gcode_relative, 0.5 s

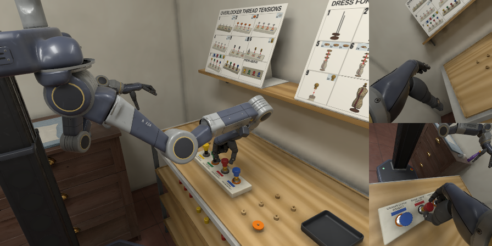R 519 -180 86, 0 0 -100, -65 76 0, 19, tips 14 23 124, 15 69 125, 6 45 62, -10 43 56, -22 42 51. L 399 351 201, 50 0 -87, -87 0 -50, 96, tips 15 12 123, 21 -106 124, 4 -106 125, -13 -107 122, -28 -104 102. Base. Camera 94 -819 589, 36 84 -41, 90 -43 -8

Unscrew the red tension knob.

T1 G91 G1 X1.2 Y1.8 Z0.1 A0.0 B0.0 C0.0 S22.0
T1 M100 (index) 0.0 1.0 0.0
T1 M100 (middle) 0.0 -0.6 8.3
T1 M100 (ring) 1.3 -3.5 8.5
T1 M100 (little) 0.6 -2.4 6.8
